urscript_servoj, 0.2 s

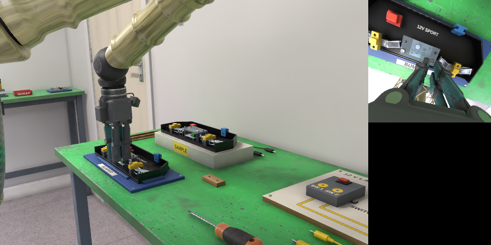R joints 114 22 61 133 94 61 100, 465 30 58, 0 0 -100, 8 -100 0, 13. Torso joints 588. Camera 107 -867 350, 52 83 -22, 84 -54 -4
servoj([1.9838, 0.3882, 1.0637, 2.3165, 1.6357, 1.0702, 1.7376])
rq_move(225)
set_torso([0.588])

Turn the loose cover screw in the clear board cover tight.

servoj([1.9693, 0.4142, 1.0688, 2.3214, 1.6231, 1.0853, 1.3071])
set_torso([0.590])
